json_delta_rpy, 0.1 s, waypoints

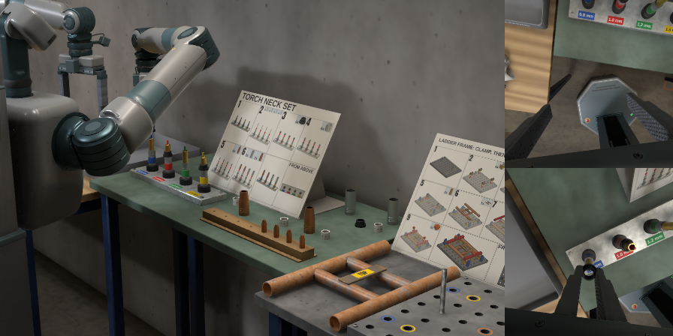R 623 88 163, 0 -1 -100, -78 -62 0, 21. L 384 121 241, 0 0 -100, 0 -100 0, 128. Base. Camera -1234 -1517 757, 80 53 -29, 55 -83 -1

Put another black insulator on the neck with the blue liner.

{"right": {"position": {"x": 0.0, "y": 0.0, "z": -15.0}, "grip": 0.13}, "left": {"position": {"x": 0.0, "y": 0.0, "z": 0.2}, "rotation": {"roll": 0.1, "pitch": -0.1, "yaw": 0.0}}, "base": {"forward": -0.7, "left": 0.0, "turn_left": 0.0}}
